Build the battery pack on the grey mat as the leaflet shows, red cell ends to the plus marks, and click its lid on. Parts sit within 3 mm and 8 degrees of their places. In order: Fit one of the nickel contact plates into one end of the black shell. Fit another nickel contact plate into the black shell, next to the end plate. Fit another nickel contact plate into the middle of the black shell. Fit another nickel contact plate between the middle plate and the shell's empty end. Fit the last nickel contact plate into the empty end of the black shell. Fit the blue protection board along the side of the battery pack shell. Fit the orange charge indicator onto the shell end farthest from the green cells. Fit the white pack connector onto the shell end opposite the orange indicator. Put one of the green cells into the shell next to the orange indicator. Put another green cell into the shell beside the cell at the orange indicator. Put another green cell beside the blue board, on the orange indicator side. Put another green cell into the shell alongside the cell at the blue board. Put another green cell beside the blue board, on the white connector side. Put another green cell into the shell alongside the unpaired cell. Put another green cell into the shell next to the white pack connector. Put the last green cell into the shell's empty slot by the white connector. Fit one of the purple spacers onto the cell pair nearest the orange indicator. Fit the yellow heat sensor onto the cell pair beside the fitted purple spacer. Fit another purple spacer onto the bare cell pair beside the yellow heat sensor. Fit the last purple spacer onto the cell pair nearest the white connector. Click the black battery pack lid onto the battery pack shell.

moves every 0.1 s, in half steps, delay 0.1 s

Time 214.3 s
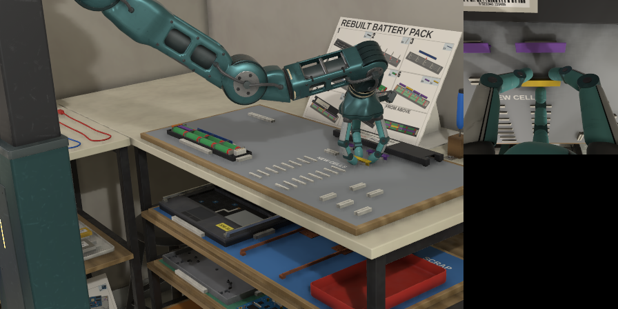C519 R566643648500600500507500400026t500479653i518511652m482511653e502588621

Rt500504500i496498500m504498500
Rt500504498i496498498m504498498
Rt500504498i496497498m505497497
Rt500505498
Rt500503499m505497498
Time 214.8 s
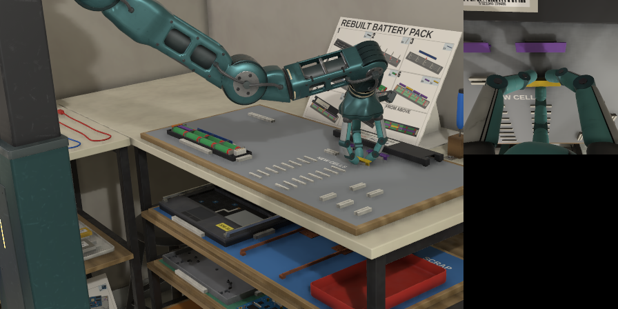C519 R566643648500600500507500400016t500485652i514508652m485509652e502588621

hold
hold
R500482500
R497462501
R489444507
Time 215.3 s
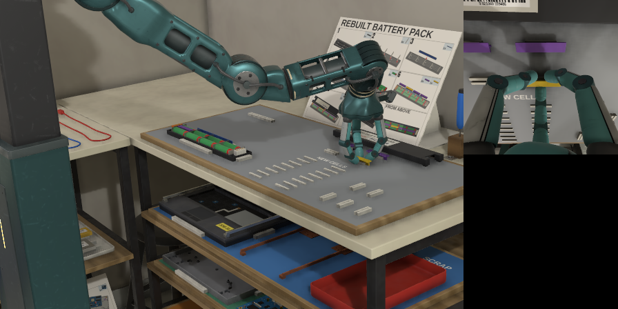C519 R566640648500600500507500400015t500485652i513508651m485509652e502588621

R474442517
R446454535
R420470552t500503499i498500499m506496497
R396482564i497500499
R388486570i497500499
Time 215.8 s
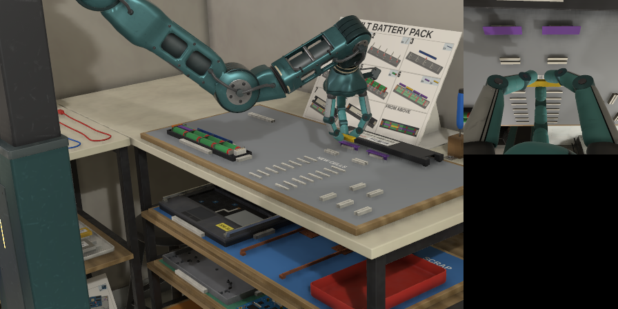C519 R553629656500600500507500400015t500485652i513508651m485509652e492597625

R384492573i497500499
R385494571i498500499
R384496573i498500499
R384498573i498500500
R384502573i498500500
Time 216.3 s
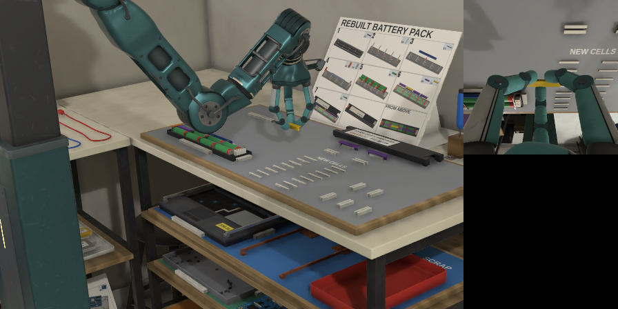C519 R523627675501600500507500400015t500486652i513508651m485509652e474607632

R385502571i497500500
R384504573i497500499
R385506571i497501499
R385510571i497501499
R392512568i498501499
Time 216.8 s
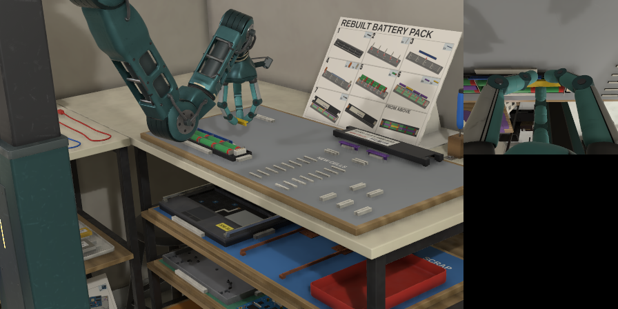C519 R493628693500600499507499400015t500486652i513508652m485509652e459612638

R403518561i498501499
R422524549i497501499
R452532530i497501499
R478534513i497501499m506496497
R493524503i497501499
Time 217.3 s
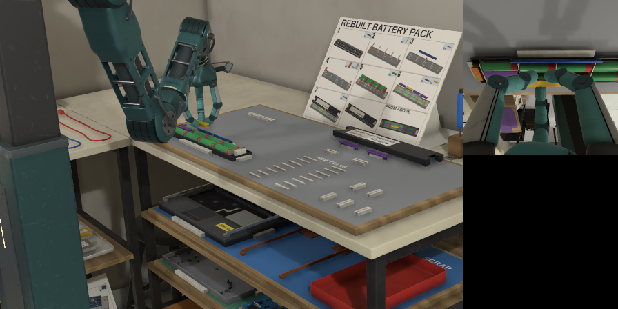C519 R473634706500600499507499400015t500486652i513508651m485509652e450614639

Ri497501500
Ri497501500
Ri497501499
Ri497501499
R502502501496500502500i497501499
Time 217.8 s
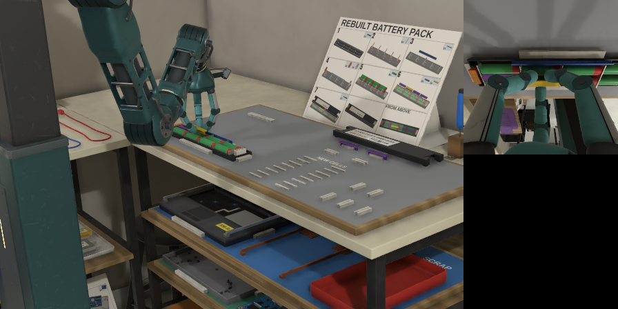C519 R473636706500600500507500400015t500486652i513508652m485509652e450614638

R503504502493502503500i497501499
R503504502493502503500i497501499
R500506500i497501499m506496497
Ri497501499m506496497
Ri497501499m506496497
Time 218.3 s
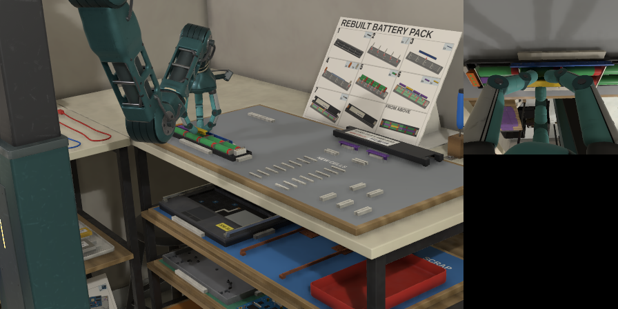C519 R473637706498600496506496400015t500486652i513508652m485509652e451613640

R500500500i498501499m506496497
Ri498501499m506496497
Ri497501499m506496497
Ri497501500m506496497
Rt500502500i498501500m505497498
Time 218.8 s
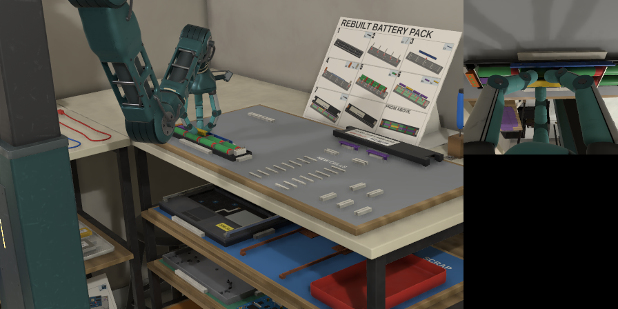C519 R473637706498600496506496400015t500486652i514508651m485509652e451613640

Rt500501500i499500500m502499500
Rt500499500i500500499m499500500
Ri501501500m499501500
Rt500498499i502501499m499501499
Rt500497500i503502500m498501499
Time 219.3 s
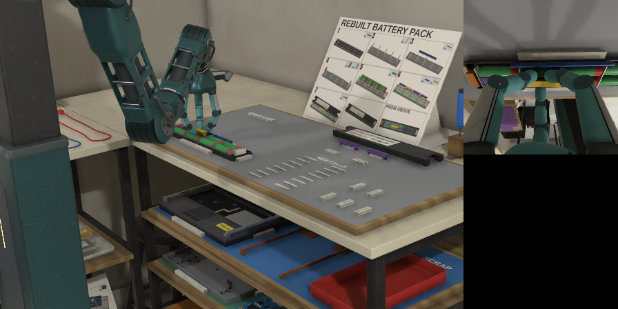C519 R473637706498600496506496400018t500484652i514508651m483510653e451613640

Rt500497500
Rt500497500
Rt500497500i501501501
hold
Ri501501501
hold
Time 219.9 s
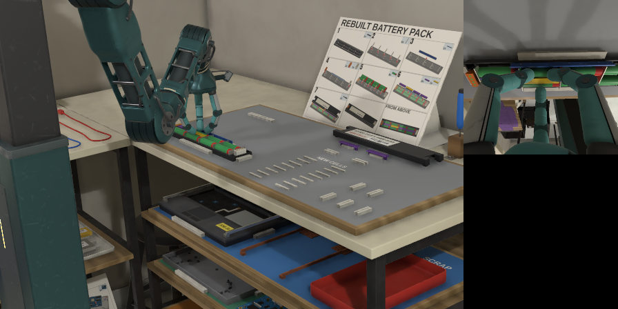C519 R473637706498600496506496400025t500479652i518510652m481511652e451613640

hold
R501482498t500498500i502501500m499501500
R507464497
R533458492
R566464484500498500500
R597474474
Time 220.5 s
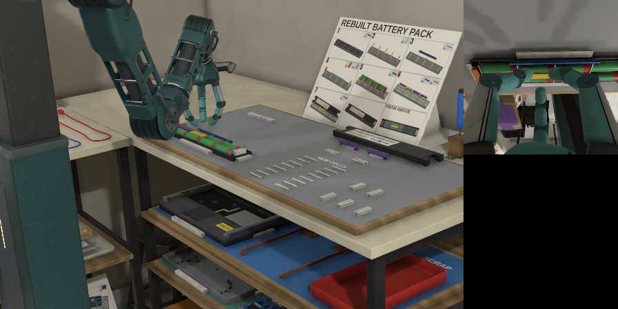C519 R479630704498600496507497400029t500477652i520511652m480511652e455611643

R615482468500498500500
R624488465500496500500
R627490464501496498500
R626494461501496498500
R624496460
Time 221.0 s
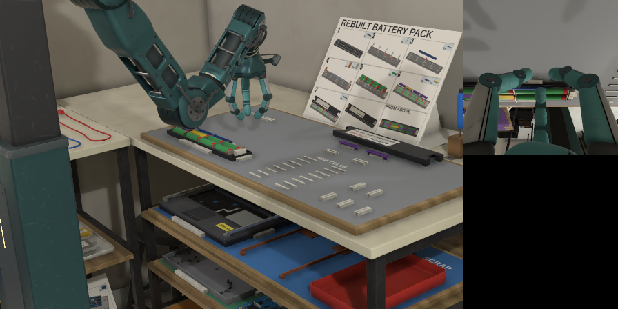C519 R511627695498600497510497401029t500477652i520511652m480511652e472605643

R625498458503498499500
R625502458
R625504456
R620506455
R616510455503502499500
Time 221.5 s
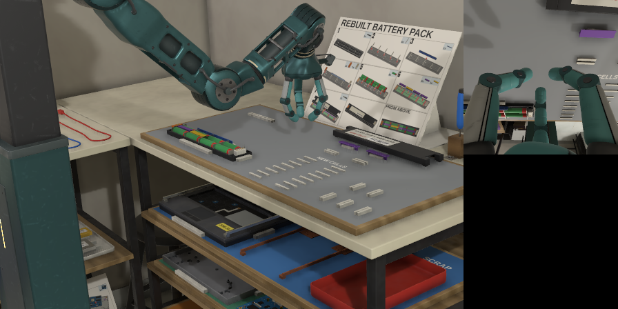C519 R543627684498600498511498401029t500477652i520511652m480511652e491593639

R606514456
R587518464502504497500
R565522474501504494500
R537530485
R517532494
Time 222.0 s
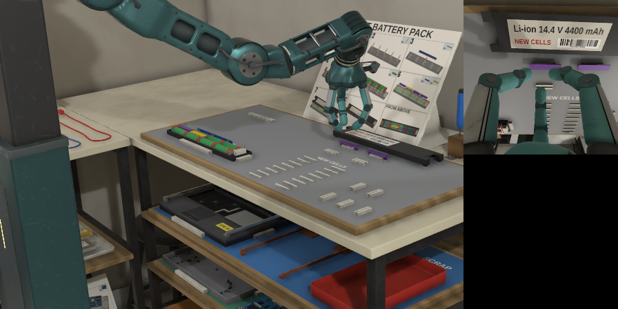C519 R563633676499600500508500400029t500477652i520511652m480511652e503581635

R505522499501500498500
hold
hold
R497500501
hold
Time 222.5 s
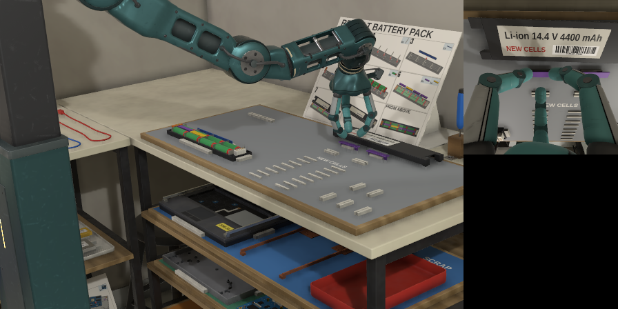C519 R564636676500600500508500400029t500477652i520511652m480511652e503581635

hold
R500506500
R500514500500502500500
R500518500
R500516500
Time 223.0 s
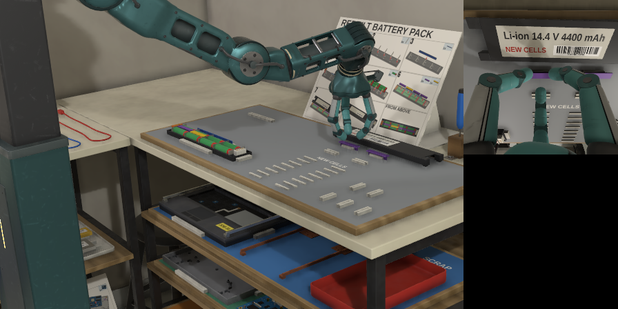C519 R563638676500600500507500400029t500477652i520511652m480511652e503582635

R500510500
R502506501
R503504502
R509500505
R510500506
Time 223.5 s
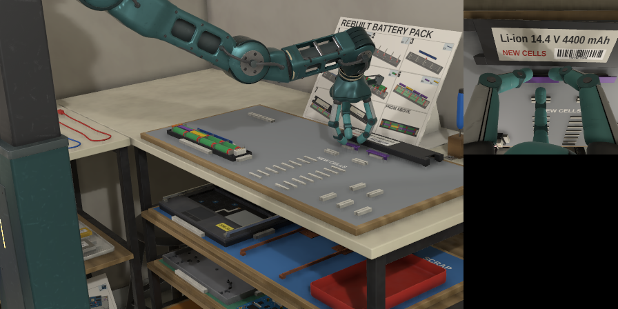C519 R564640676500600500507500400029t500477652i520511652m480511652e504580635

R510500506
R505500503
hold
hold
R495504497
R490506494
